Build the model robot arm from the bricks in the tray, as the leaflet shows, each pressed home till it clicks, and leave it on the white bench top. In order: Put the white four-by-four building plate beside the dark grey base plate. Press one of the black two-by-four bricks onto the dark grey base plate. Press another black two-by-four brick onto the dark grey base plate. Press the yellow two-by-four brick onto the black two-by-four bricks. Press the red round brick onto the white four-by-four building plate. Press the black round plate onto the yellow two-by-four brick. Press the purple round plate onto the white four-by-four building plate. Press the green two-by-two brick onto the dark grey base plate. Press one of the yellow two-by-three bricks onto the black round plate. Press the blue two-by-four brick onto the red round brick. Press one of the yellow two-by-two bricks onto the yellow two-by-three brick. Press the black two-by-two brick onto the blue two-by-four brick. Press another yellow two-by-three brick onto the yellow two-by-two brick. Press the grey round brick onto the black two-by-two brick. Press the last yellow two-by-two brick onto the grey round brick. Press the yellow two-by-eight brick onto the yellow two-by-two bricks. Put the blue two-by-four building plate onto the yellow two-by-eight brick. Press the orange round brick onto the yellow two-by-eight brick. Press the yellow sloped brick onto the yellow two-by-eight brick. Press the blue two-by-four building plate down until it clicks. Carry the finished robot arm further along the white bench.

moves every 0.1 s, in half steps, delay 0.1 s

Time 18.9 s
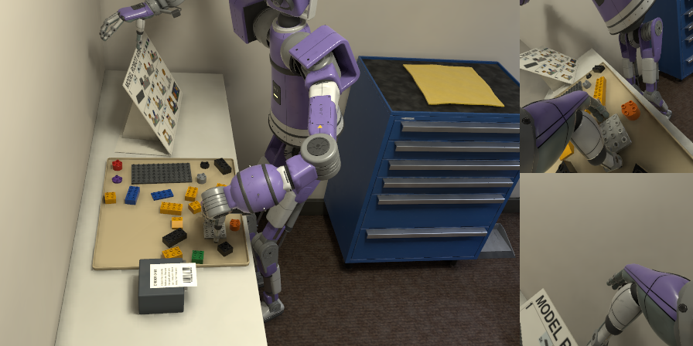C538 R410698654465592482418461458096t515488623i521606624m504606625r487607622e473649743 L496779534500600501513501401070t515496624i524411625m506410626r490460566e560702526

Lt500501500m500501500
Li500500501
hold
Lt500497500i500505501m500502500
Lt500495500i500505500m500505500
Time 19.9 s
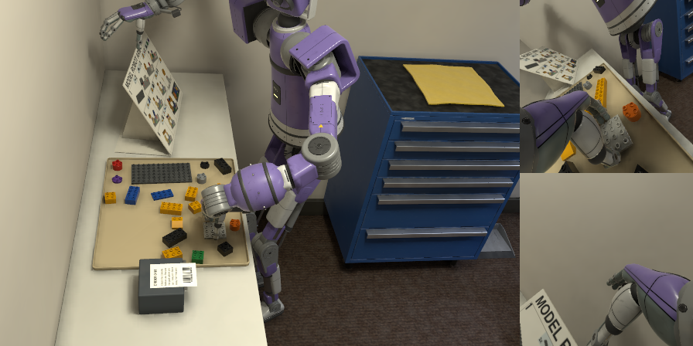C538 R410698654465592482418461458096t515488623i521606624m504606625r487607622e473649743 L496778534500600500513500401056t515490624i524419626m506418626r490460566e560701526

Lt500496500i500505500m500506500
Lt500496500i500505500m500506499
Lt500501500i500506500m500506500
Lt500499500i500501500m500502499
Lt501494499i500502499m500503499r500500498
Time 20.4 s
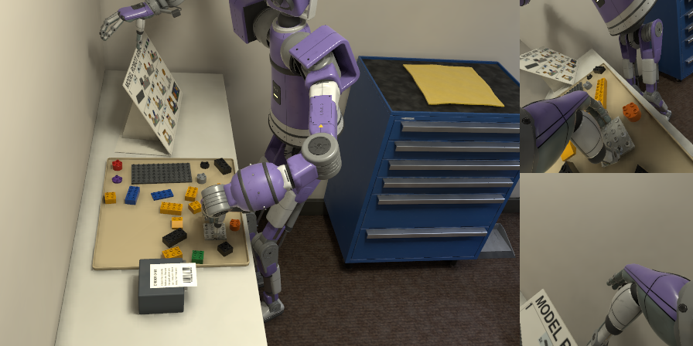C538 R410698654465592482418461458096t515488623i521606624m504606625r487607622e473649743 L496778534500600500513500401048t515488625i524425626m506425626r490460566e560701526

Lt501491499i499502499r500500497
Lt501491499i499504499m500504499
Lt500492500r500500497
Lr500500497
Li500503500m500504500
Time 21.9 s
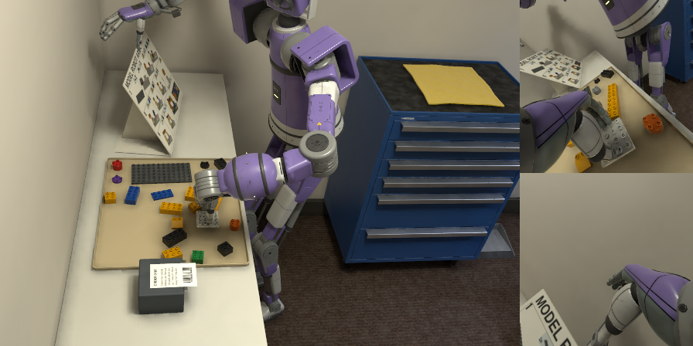C538 R410698654465592482418461458096t515488623i521606624m504606625r487607622e473649743 L489770542500600500513500401040t515482624i523428625m507427625r490459559e558699525

L434492569
L434498569
L432498568
L434500567500498500500e437508521
L432502571e433506526
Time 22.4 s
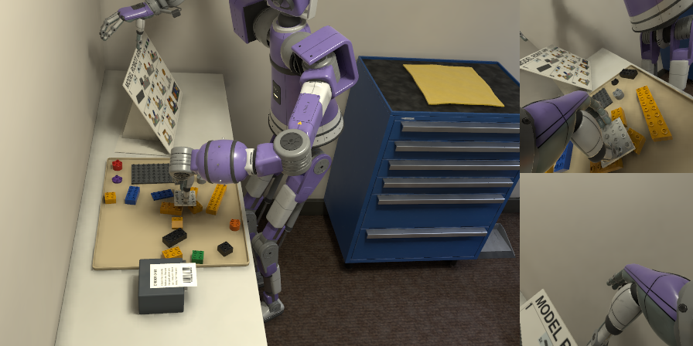C538 R410698654465592482418461458096t515488623i521606624m504606625r487607622e473649743 L470769561501600500514500401040t515482624i523428625m507427625r490458560e542703529

L434502569
L434500567499498503500
L434502567
L432502571
L434504569500498500500e432502553
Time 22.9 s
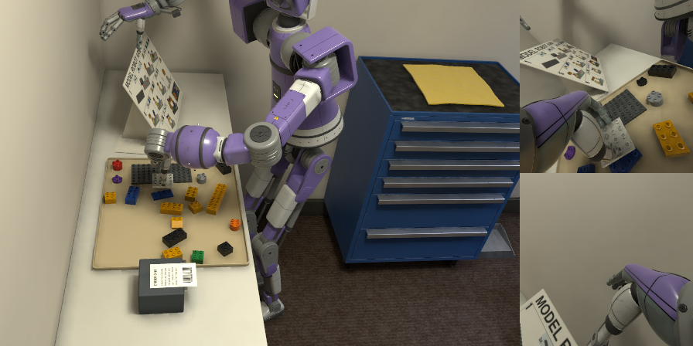C538 R410698654465592482418461458096t515488623i521606624m504606625r487607622e473649743 L451769580500600500516500401040t515482624i523428625m507427625r490458560e523705539

L437504567
L452508550t500497499i500501500
L468514534t500496499m500503499
L482516517r500500499
L491514508
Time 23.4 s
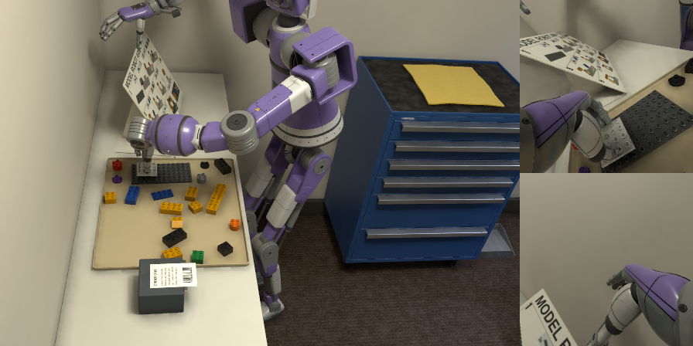C538 R410698654465592482418461458096t515488623i521606624m504606625r487607622e473649743 L438772593501600500517500401039t515482624i523429625m507427625r490458560e508707553

L497510502t500496500
L498506501r500499499
hold
hold
L502506503500498500500r500500499
L504512502500496500500
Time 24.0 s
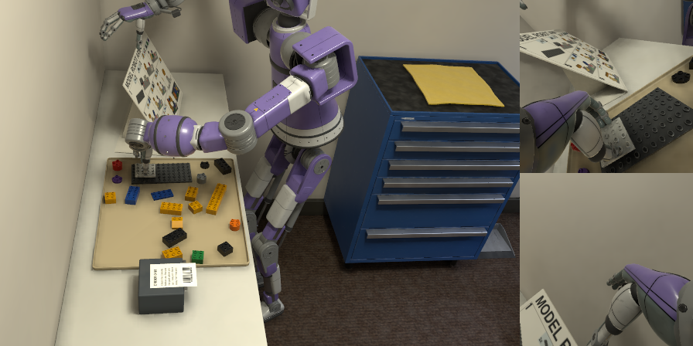C538 R410698654465592482418461458096t515488623i521606624m504606625r487607622e473649743 L437773594500600500517500401039t515482624i523429625m507427625r490458559e507708555

L503510501500496500500
L500504500
hold
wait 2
L498504501
L498504501500498500500
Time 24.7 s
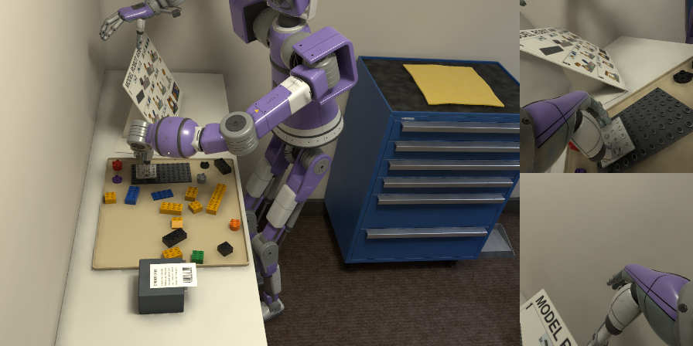C538 R410698654465592482418461458096t515488623i521606624m504606625r487607622e473649743 L437775595500600500519500402039t515482624i523429625m507427625r490458558e507709555

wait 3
L500504500
hold
hold
L498504501t501490499i500502500m499505499
L497506502t501487498i500504500m499507499r499500499
L498514504494498499500i500504499m499507498r499499498
L499522503489498498500
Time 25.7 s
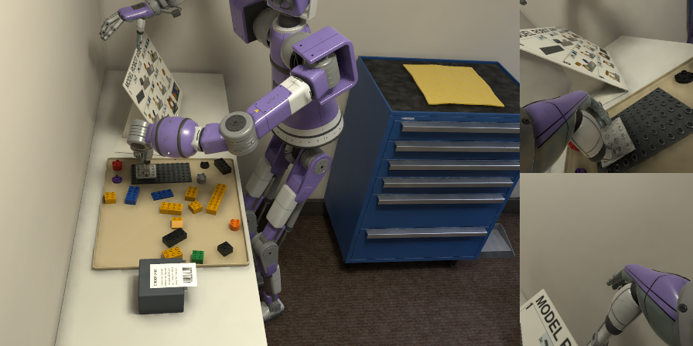C538 R411698654465592482418461458096t515488623i521606624m504606625r487607622e473649743 L437775595500600500520500402039t515482625i523430625m506427625r490458558e507709555

L499530503482500498500
L500536500478500496500
L501536497485500496500
L502536492493500497500
L504534488510500500500
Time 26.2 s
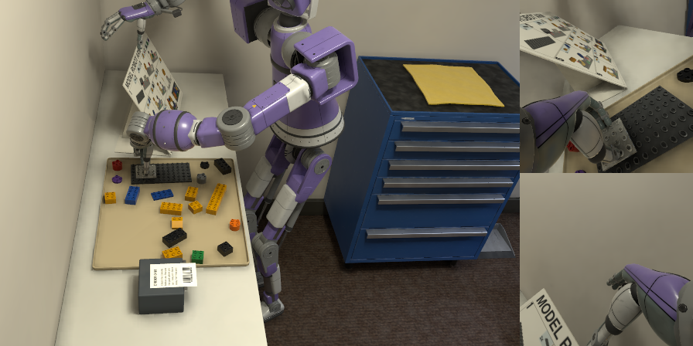C538 R411698654465592482418461458096t515488623i521606624m504606625r487607622e473649743 L436776596502599489520489403039t515486625i524434622m506431623r489457556e504707557

L503534483524500503500
L503532483528500505500
L504532488526500506500e516530499
L503532493517500503500
L503534501506500501500
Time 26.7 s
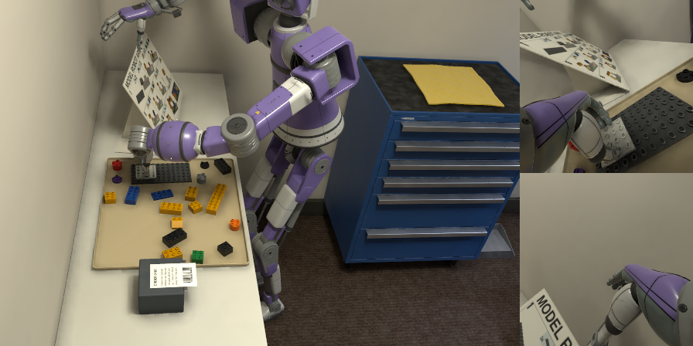C538 R411698654465592482418461458096t515488623i521606624m504606625r487607622e473649743 L436776594498600508520508402038t517483624i524431624m506428625r489457556e508711556

L502534511491500497500m500501500
L502534513477502494500
L502534511479502495500
L504530502489500498500i500497503
L505516497500500500500
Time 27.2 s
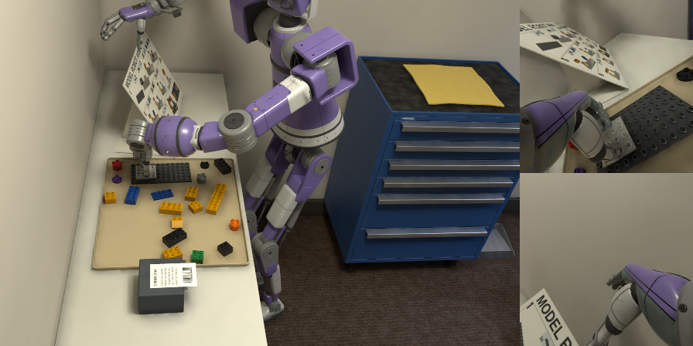C538 R411698654465592482418461458096t515488623i521606624m504606625r487607622e473649743 L436776595501600497521497402032t517484625i523437621m506437621r489457556e506709557

L505502497507502503500
L503500498506502501500
hold
hold
Lt500494499i500505499m500504500
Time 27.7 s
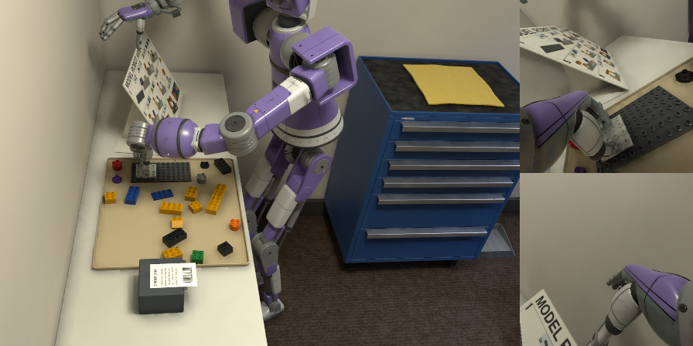C538 R410698654465592482418461458096t515488623i521606624m504606625r487607622e473649743 L437776595500600500520500402025t516473623i523433625m506434623r489457556e507709555

Lt500500501i500503500m500502501r500501501
Lr500501502
Lt499505501i500498500m500496501r501501503
L500502500t499515501i501487501m501484502r501501505
L500500500t499523501i500480501m501475502r500501505
